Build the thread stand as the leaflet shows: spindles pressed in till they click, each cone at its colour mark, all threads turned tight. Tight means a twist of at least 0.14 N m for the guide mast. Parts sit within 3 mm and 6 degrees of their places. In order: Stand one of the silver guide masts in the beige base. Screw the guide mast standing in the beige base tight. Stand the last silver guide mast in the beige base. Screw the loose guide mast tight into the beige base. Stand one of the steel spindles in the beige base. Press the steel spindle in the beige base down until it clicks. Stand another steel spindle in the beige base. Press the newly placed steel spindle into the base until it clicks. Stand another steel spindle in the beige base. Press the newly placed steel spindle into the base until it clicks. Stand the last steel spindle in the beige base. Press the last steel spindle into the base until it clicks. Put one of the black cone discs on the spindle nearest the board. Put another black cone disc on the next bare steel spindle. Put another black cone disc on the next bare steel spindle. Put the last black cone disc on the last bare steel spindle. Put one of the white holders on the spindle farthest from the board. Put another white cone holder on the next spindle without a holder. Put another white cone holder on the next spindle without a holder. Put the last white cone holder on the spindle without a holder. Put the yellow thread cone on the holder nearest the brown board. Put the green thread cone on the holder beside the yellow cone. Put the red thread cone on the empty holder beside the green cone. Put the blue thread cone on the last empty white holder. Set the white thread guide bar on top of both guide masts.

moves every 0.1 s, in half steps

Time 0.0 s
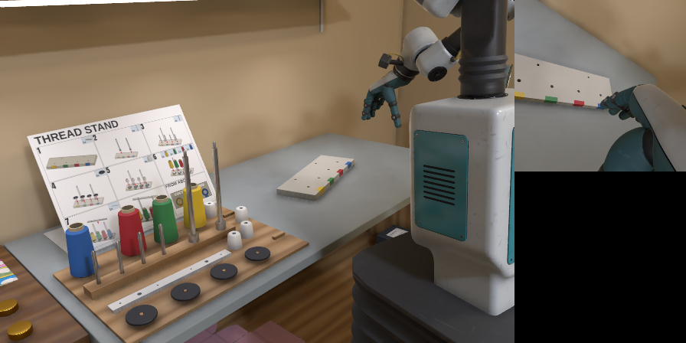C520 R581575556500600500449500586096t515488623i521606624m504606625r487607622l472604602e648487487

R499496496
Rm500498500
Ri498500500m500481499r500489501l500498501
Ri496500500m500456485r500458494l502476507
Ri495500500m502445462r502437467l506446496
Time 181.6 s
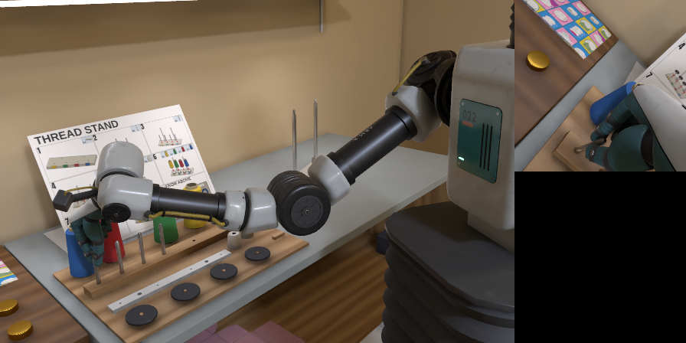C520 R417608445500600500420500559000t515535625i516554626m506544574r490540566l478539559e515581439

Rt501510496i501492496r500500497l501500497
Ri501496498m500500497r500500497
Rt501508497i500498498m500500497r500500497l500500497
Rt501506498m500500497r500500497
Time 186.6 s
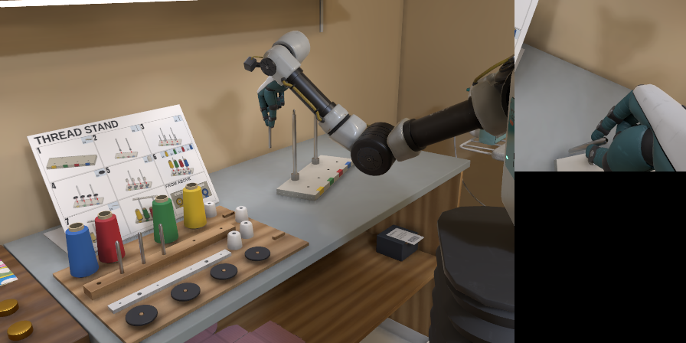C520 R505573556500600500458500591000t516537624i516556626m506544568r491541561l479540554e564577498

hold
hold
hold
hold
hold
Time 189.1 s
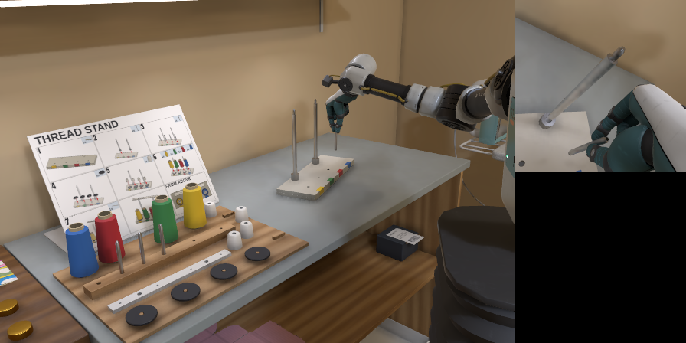C520 R560595611500600499460501591000t515538624i516556626m506545563r490543556l478542551e621563528

R512526519
R505516509
R503506503t501505498i501493498
Rt501504499i501495499m500499502r500499502l501499501
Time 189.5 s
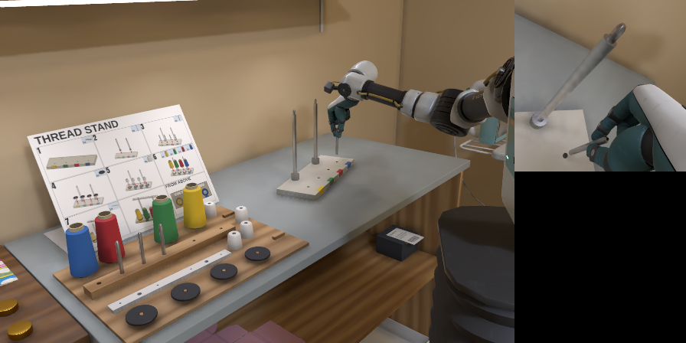C520 R561600615500600500460500592000t515538624i516556626m506545563r490543556l478542551e618565527

Rm500499503r500499503l501499502
Rm500499504r500499503l501499503
hold
R502496495
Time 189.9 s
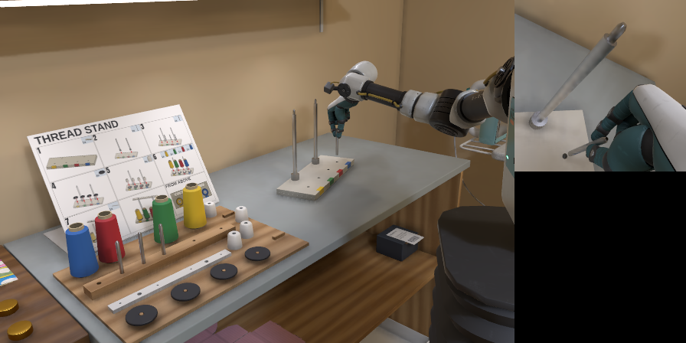C520 R561600615500600500460500592000t515537624i516556626m506544567r490542560l479540554e618566527

R502498495
R503508497
R504518499
R504522499
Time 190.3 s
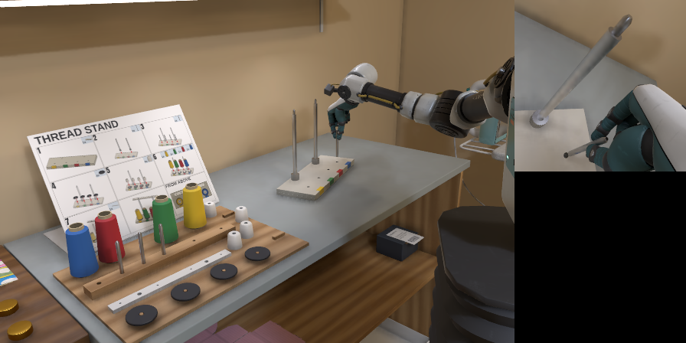C520 R561602615500600500460500592000t515537624i516556626m506544567r490542560l479540554e618566527

R501518497
R501512497
R500508496
R502504495
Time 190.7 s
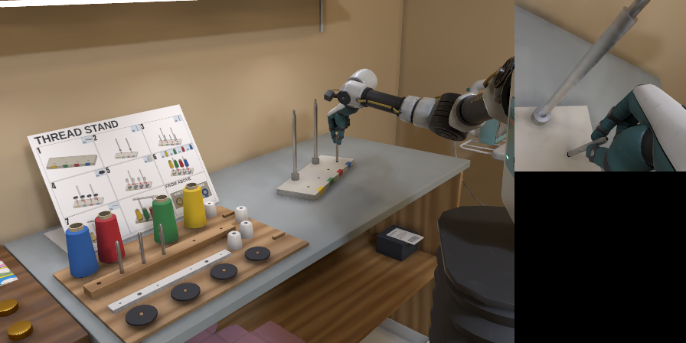C520 R561605615500600500460500592000t515537624i516556626m506544567r490542560l479540554e617568526

R502504495
hold
hold
hold
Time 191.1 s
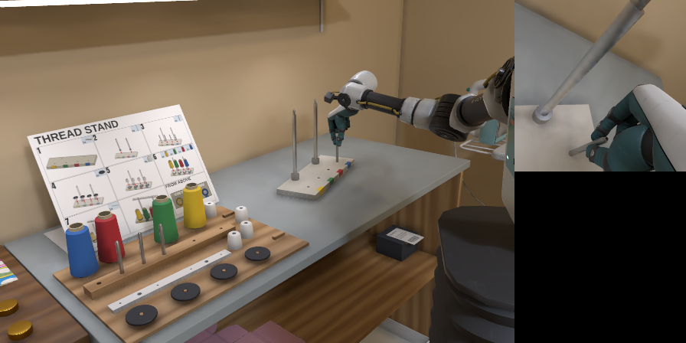C520 R561607615500600500460500592000t515537624i516556626m506544567r490542560l479540554e617568526

hold
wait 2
R504494494
hold
hold
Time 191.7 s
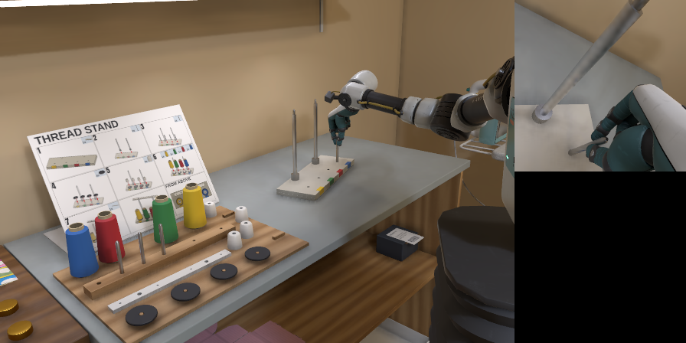C520 R562606615500600500460500592000t515537624i516556626m506544567r490542560l479540554e618568526

hold
R502500495
R502504493t500503499i500496499r500500501
Rt500501500i500499500r500500501
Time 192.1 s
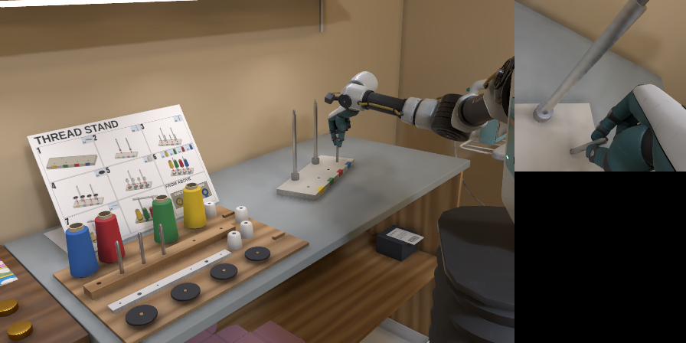C520 R562607615500600500460500592000t515537624i516556626m506544567r490542560l479540554e618568526

Rt500499500i500501500r500500499
Rt500497500i500503500r500500499
Rt500495500i500505500
Rt500493500i499507499m500500502r500500502l500500502
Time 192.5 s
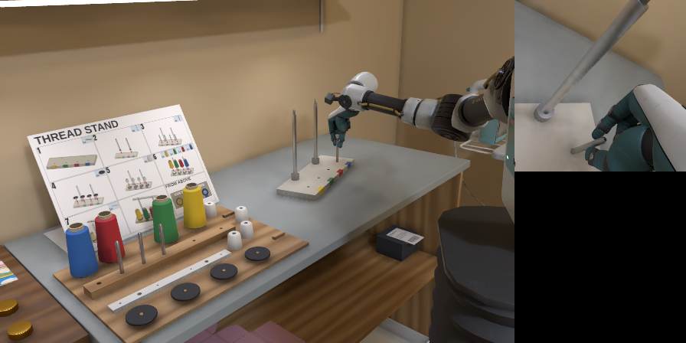C520 R562608615500600500460500592004t515533625i516560626m506544567r490542560l479540554e619568526

Rt500496500i499505499m500499504r500498503l500499503
Rr500498504l500498503
R500494496m500499503r500499503l500499503
R492492490i500499500m500500502r500500502
